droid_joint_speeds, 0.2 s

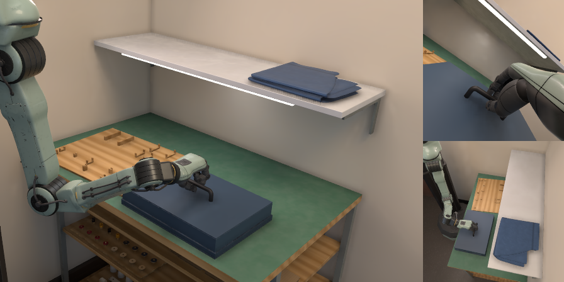R joints 20 4 116 60 -80 -52, 582 45 907, 38 39 -84, 60 58 54, 13, tips 20 38 149, 31 69 151, 9 70 150, -13 51 67. Torso joints 585. Base. Camera 467 -1253 1625, 11 91 -40, 99 -9 6

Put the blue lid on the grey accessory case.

[0.16, 0.04, 0.26, 0.06, -0.27, 0.20, 0.77, 0.000, -0.042, 0.002, 0.000, 0.046, -0.005, 0.000, 0.046, -0.005, 0.000, -0.006, 0.027, 0.000, 0.000, 0.000, 0.00]
